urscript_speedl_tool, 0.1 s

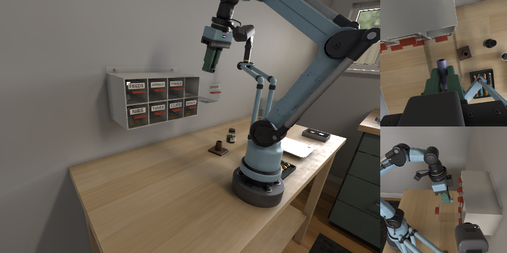R 70 30 682, -18 96 21, 76 0 65, 15. Camera 399, 2 35 93, 100 -5 0

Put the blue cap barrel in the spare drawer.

speedl(in_tool([0.006, 0.004, 0.022, 0.00, 0.00, 0.00]), a=5)
rq_move(255)
